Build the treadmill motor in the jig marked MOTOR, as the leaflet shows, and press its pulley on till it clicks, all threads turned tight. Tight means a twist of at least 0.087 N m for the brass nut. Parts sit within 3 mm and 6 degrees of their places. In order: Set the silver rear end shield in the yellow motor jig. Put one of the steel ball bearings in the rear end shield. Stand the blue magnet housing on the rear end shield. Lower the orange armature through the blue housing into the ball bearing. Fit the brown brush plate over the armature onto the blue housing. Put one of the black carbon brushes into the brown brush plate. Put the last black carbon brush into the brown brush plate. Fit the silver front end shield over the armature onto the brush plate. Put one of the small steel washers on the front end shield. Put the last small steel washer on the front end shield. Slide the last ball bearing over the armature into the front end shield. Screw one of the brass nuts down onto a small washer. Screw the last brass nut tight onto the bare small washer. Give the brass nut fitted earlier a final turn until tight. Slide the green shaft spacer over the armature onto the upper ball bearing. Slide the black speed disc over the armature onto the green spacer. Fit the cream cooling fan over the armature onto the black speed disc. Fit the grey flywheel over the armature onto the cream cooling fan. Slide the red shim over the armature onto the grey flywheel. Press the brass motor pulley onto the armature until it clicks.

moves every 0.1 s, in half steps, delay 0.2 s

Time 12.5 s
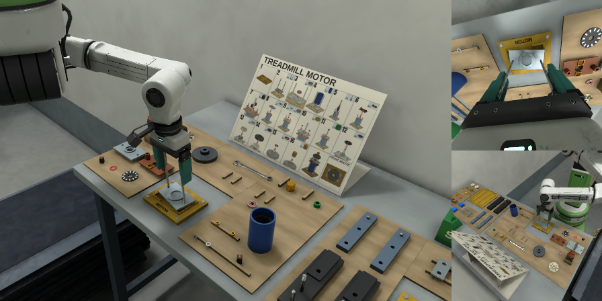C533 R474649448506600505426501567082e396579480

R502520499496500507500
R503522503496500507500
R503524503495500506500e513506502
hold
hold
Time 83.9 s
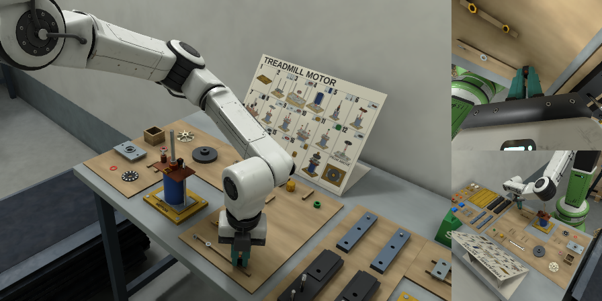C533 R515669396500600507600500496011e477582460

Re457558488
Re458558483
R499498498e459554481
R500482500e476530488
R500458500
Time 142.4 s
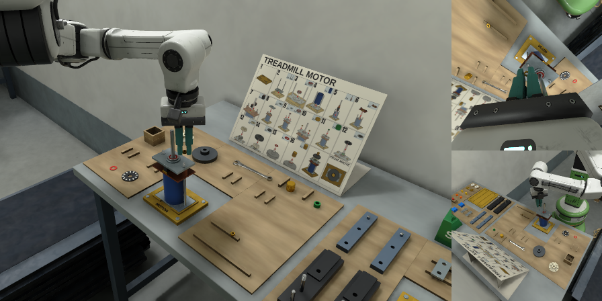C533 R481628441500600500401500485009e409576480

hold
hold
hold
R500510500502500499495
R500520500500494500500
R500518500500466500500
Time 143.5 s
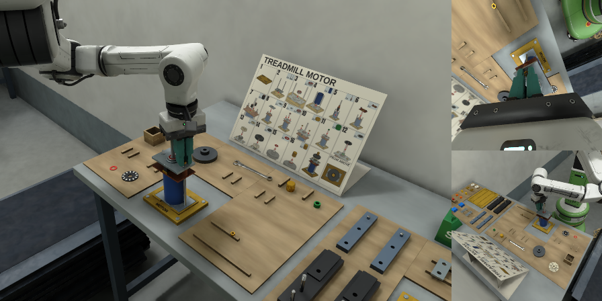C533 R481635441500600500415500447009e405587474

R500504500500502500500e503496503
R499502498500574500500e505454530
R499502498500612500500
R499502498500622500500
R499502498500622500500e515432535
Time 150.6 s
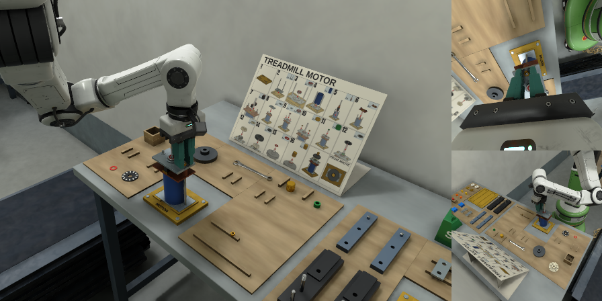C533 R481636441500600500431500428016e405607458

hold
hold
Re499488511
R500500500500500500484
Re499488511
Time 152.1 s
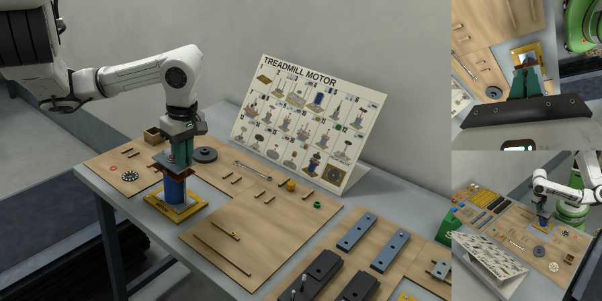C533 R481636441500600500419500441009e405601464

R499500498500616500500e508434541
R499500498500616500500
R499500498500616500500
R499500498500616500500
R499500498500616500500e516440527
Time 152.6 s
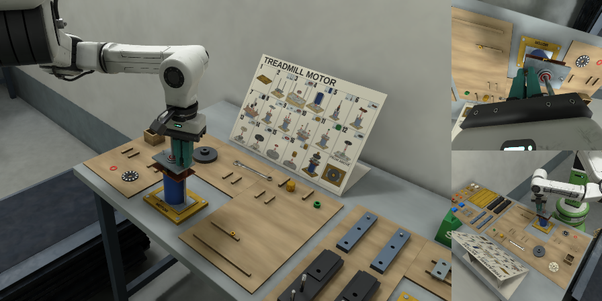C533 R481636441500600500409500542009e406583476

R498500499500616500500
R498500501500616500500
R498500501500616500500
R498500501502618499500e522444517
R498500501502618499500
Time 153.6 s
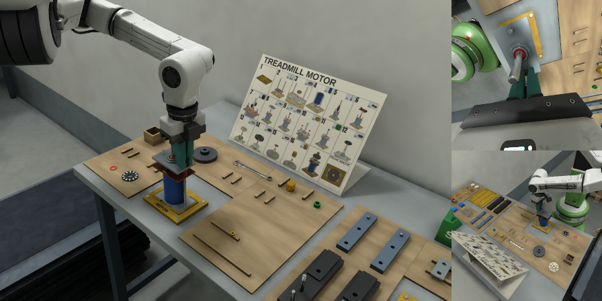C533 R481636441500600500583500556009e415556486

R501500502502610499500e500502500
R501500502502612499500e500500500
R501502502500612500500e502500499
R501502502500610500500e500500500
R501502502502610499500e498508499
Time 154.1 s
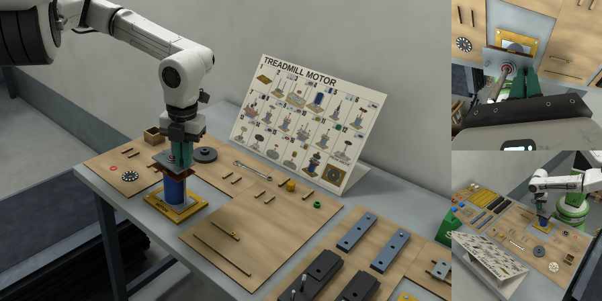C533 R481636441500600500595500469009e415556486

R501502502502610499500e498502501
R501502502500612500500e502494501
R501502502500612500500e502494501
R500502500500590500510
R500502500500548500507e502496501
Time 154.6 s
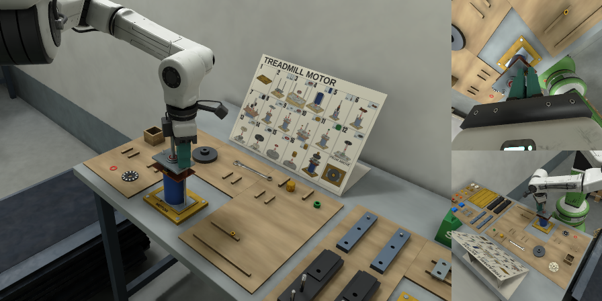C533 R481636441500600500525500403009e415555486

hold
hold
R500498500500478500500
R500496500500432500500
R500496500500396500500
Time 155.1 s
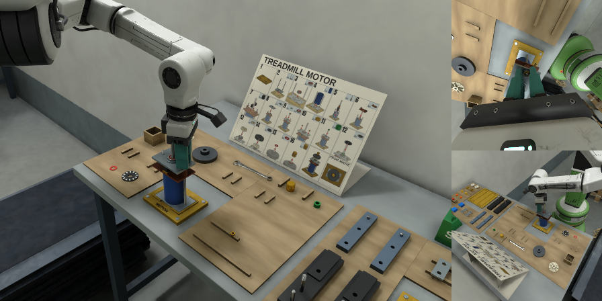C533 R481637441500600500485500401016e416554486

R500498500500382500500
R500498500500380500500
R502500499502380499500
R499500498502380499500
R499500498500380500500
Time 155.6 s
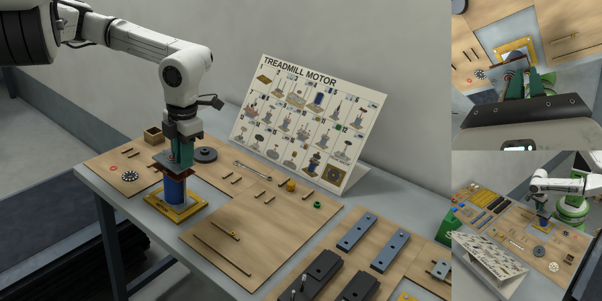C533 R481636441500600500572500431016e411564484

R500500500500380500500
R500500500500380500500
R500498500500380500500
R500500500500380500500
R499500498500382500500
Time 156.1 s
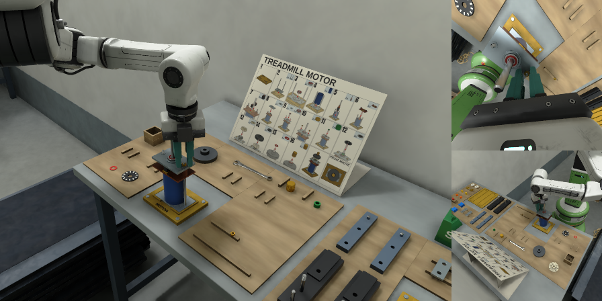C533 R481636441500600500595500532016e406579478

R500500500500380500500
R500500500500380500500e500570450
R500500500501380502500
R499500498500382500500
R500500500500388500500e505538467
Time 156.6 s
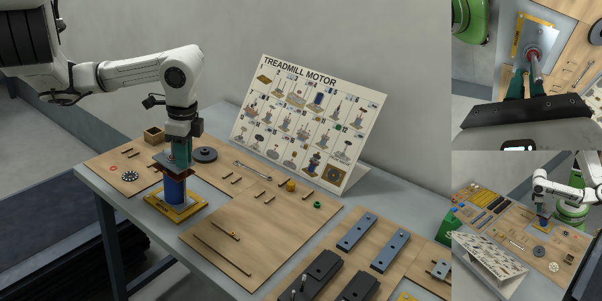C533 R481636441500600500515500599016e404597467

R500498500500390500500e505522480
R500500500500386500500e505512488
R499500498500382500500e502508493
R500500500500380500500e502500499
R500498500500380500500e501498502
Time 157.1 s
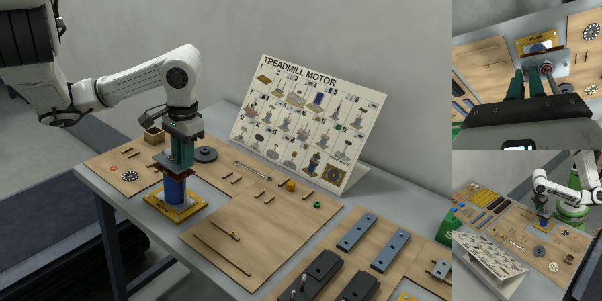C533 R481636441500600500422500563016e405607458

R500500500500380500500e501498502
R500500500500380500500e500500500
R500500500500380500500e500500500
R500498500500380500500e500500500
R500498500500380500500e500500500
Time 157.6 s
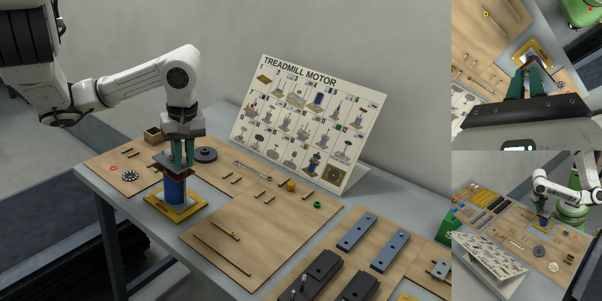C533 R481636441500600500408500460016e405607458

R500500500499394498500e498500499
R500500500499438498500
hold
hold
R500502500e501488510
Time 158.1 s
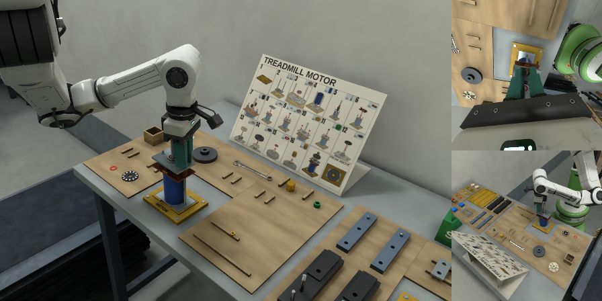C533 R481636441500600500467500406016e405608458

R499502498500500500484e498482515
R499502498
hold
hold
hold
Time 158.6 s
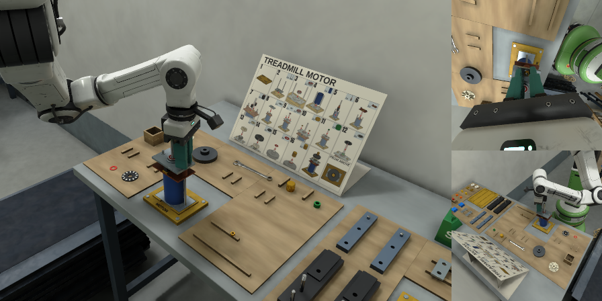C533 R481637441500600500467500406013e405606460

hold
R500498500500508500500
R500500500500548500500
R500500500500592500500e499446546
R500500500501616502500
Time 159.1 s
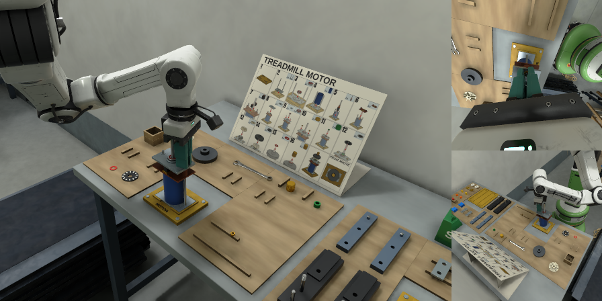C533 R481637441500600500461500408009e405605460

R500500500502620499500
R500500500500620500500e505432544
R500500500500618500500
R500500500500618500500
R500500500502620499500e515434535
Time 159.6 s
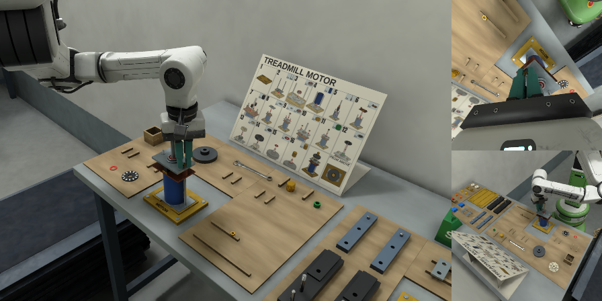C533 R481637441500600500401500487009e405590472

R500500500502620499500
R500500500500620500500
R500500500500620500500
R500500500500620500500e521440521
R500500500501618502500
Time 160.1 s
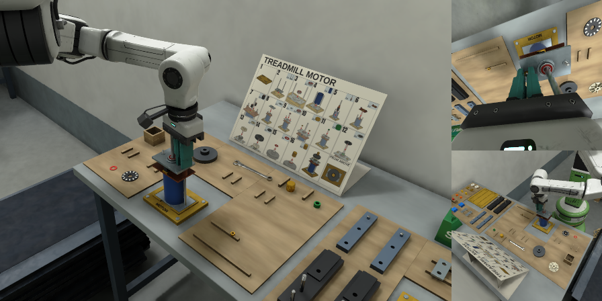C533 R481637441500600500443500582009e408573481

R500500500502618499500
R500500500502620499500
R500500500500620500500
R500500500500616500500e510476505
R500500500500610500500
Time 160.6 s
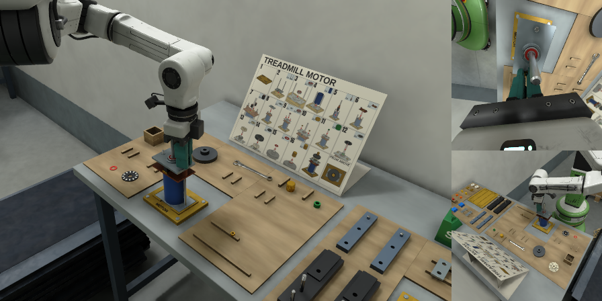C533 R481637441500600500546500589009e413559485

R500500500500608500500e501496502
R500500500502608499500e498502501
R500500500502610499500e497514497
R500500500500610500500
R500500500500608500500e498500501
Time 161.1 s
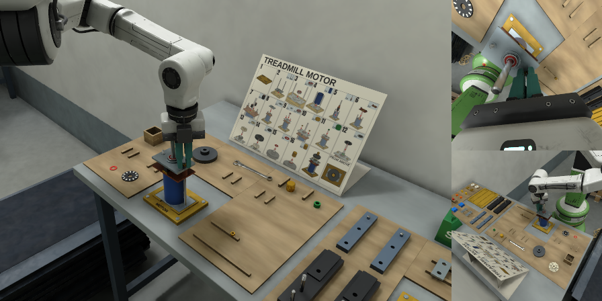C533 R481637441500600500600500509009e415555486

R500500500500608500500e498500501
R500500500500608500500e494508500
R500500500500608500500e500498500
R500500500500610500500e502494501
R500500500500612500500e501494502
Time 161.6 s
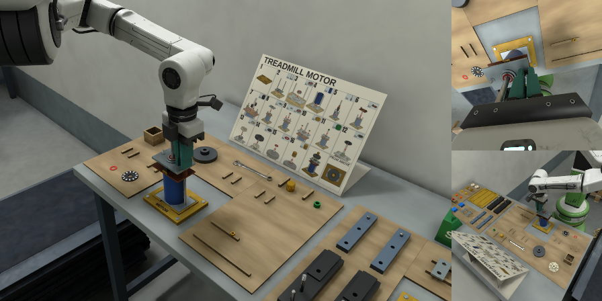C533 R481637441500600500570500428009e415556486

R500500500500608500510e500500500
R500500500500572500507
hold
R500500500500506500500
hold
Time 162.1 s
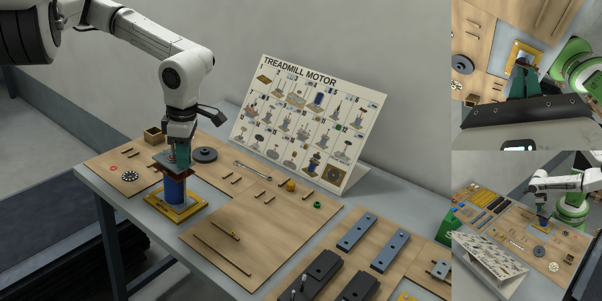C533 R481637441500600500485500401009e416554486

hold
R500498500500494500500
R500496500500456500500
R500494500500410500500
R499496498500386500500
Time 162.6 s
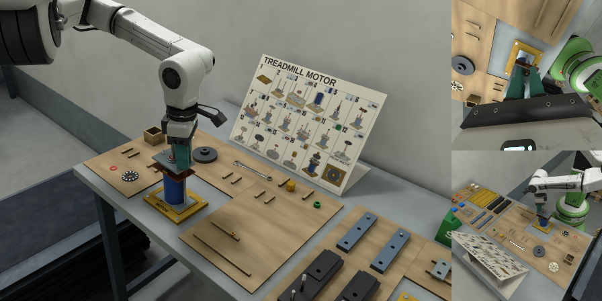C533 R481637441500600500485500401016e416554486

R499498498500380500500
R500500500500380500500
R500500500500380500500
R500500500500380500500
R500500500500380500500
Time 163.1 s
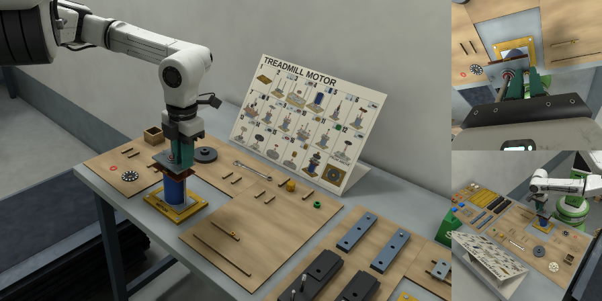C533 R481636441500600500580500440016e410566483

R500500500500380500500
R500500500500380500500e488566468
R499500498501380502500
R500498500501382502500
R500498500500382500500
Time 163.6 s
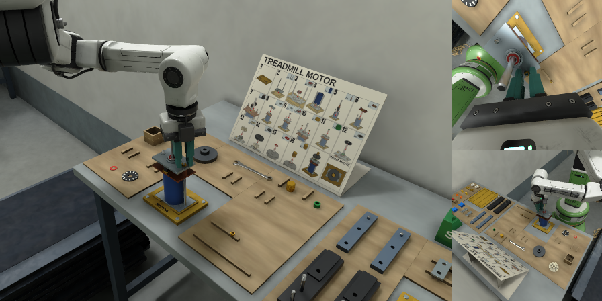C533 R481636441500600500590500543016e406582477

R500500500500380500500
R501500498500380500500
R500500500501380502500
R500500500501384502500e505550459
R500500500500388500500e501520483
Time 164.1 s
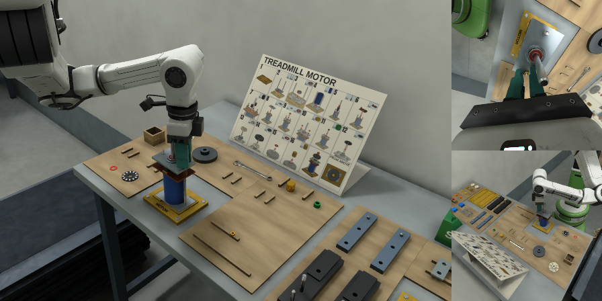C533 R481636441500600499504501600016e404599466

R500500500502392499500e499504496
R500500500500392500500e501502498
R499500498500392500500e501504496
R500500500500392500500e503514489
R500500500500390500500e503514489
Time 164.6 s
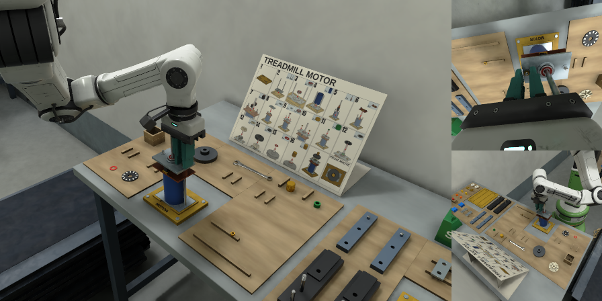C533 R481636441500600500417500556016e405605460

R499498498500384500500e502506493
R500498500500382500500e499500498
R500500500500380500500e500500500
R500500500500380500500e498500501
R500498500500380500500e499498502
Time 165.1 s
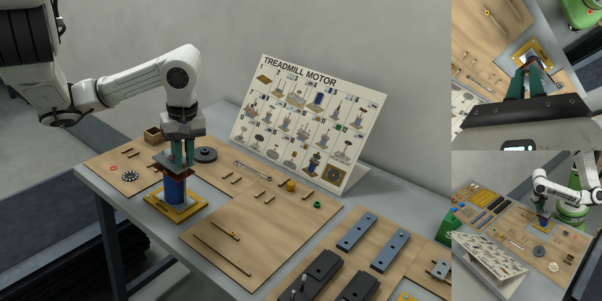C533 R481636441500600500410500457016e405607458

R500498500500398500500e498500501
R500500500500444500500
R500500500500482500500
hold
hold
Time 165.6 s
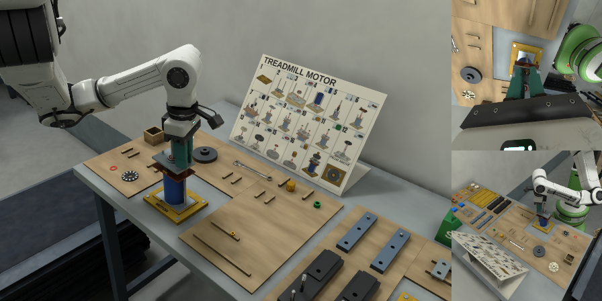C533 R481636441500600500467500406016e406607458

R500502500
R500504500500500500484
hold
hold
hold
hold
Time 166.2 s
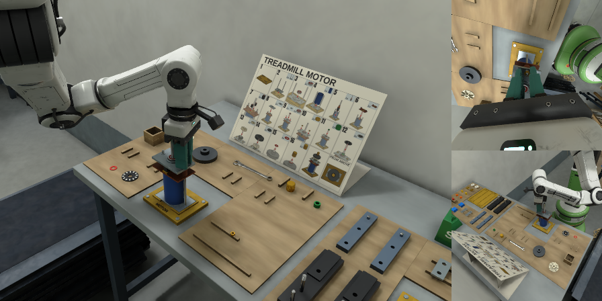C533 R481637441500600500468500405016e405608458

R500500500
R500500500500508500500e498492509
R500500500500548500500e494468531
R500500500500592500500
R500500500500616500500
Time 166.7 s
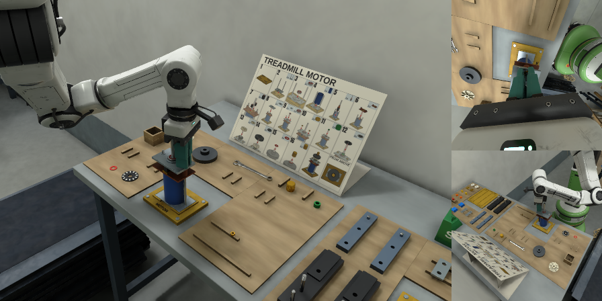C533 R481637441500600500466500406009e405607458

R500500500500620500500e499432552
R499500498500620500500
R499500498500620500500e507430546
R499500498500620500500
R499500498500620500500
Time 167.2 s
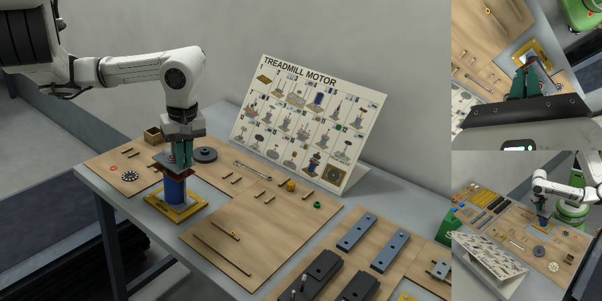C533 R481637441500600500403500475009e405592471

R499500498500620500500
R499500498501620502500e517438530
R498500499501620502500
R498500499500620500500e519436523
R498500499500620500500
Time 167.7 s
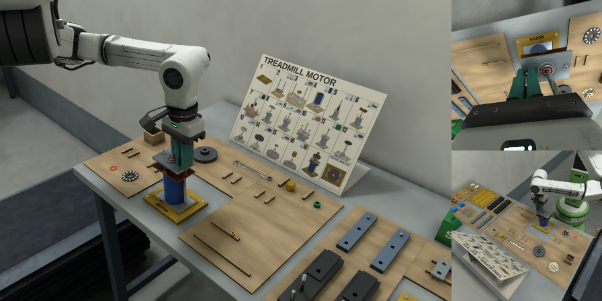C533 R481637441500600500433500575009e408575480

R498500501501620502500
R498500501501620502500
R498500501500618500500
R498500501500616500500
R498500501502612499500e511480503
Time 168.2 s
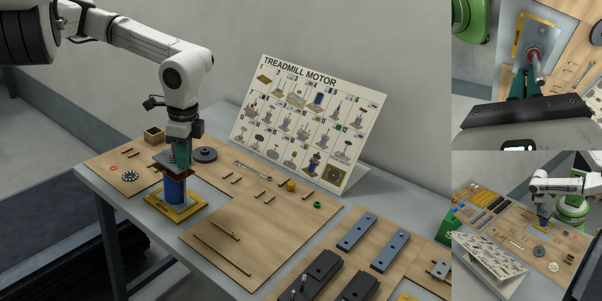C533 R481637441500600500536500593009e413560485

R498500501502610499500e502500499
R499500502502608499500e499504498
R499500502500608500500e502496499
R501500502502608499500e500500500
R501500502502608499500e498502501
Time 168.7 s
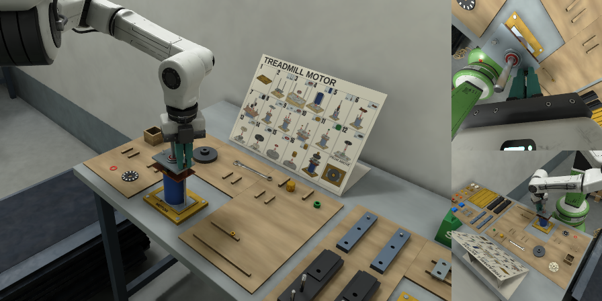C533 R481637441500600500598500518009e415555486

R501500502502610499500e496508499
R501500502500610500500e498506499
R501500502500608500500e498500501
R501500502500608500500e502494501
R501500502502610499500e502494501
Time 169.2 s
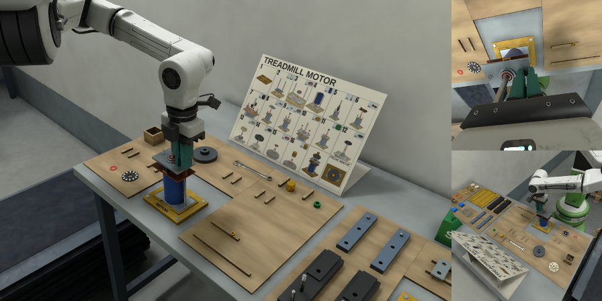C533 R481637441500600500576500435009e415556486

R500500500502606499500e500502500
R500500500500574500500
R500500500500532500500e499506498
hold
hold
